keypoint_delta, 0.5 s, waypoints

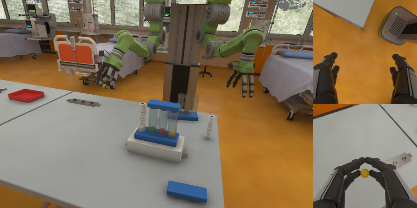R -254 270 806, -39 80 -45, -76 -1 65, 0, tips 18 -6 146, 18 7 146, -18 17 146, -18 -18 147. L 438 278 831, -1 100 -1, -13 1 99, 126, tips 18 74 147, 18 -74 147, -18 -74 147, -18 74 147. Base. Camera 415, 2 41 91, 100 -5 0

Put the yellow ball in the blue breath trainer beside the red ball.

R671466467552501479545501465t500503499i500495498m500494498r500506498 L500500500500500500500500500 B500500500
